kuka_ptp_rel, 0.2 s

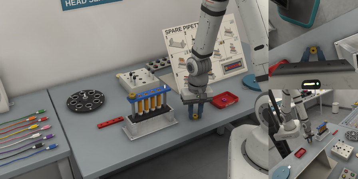R joints 44 27 140 -1 12 -157, 298 -234 16, 0 0 -100, 91 41 0, 25. Torso joints 484. Base. Camera 234 622 665, 29 -80 -52, -95 -31 -6

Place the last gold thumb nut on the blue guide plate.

PTP_REL {A1 0.00, A2 -3.13, A3 0.21, A4 0.28, A5 2.85, A6 -0.29}
GRIP(16.9)
